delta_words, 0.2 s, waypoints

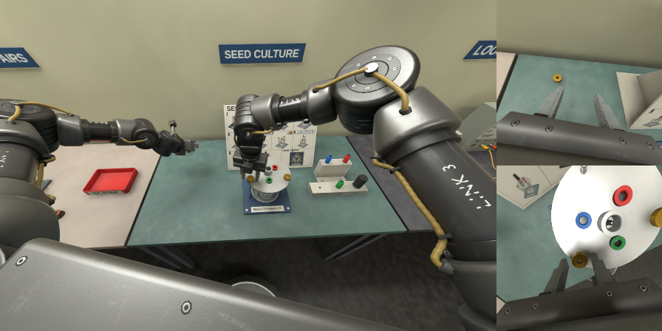R 8 512 376, 0 100 1, 97 0 -25, 42. L -283 552 594, 7 70 71, 99 1 -11, 57. Base. Camera 686, 0 76 65, 100 0 0

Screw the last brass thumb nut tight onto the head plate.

R right 32 up 29 away 2 tipaway 5 ccw 3 L left 52 down 61 away 51 tipaway 1 ccw 13 B500500500
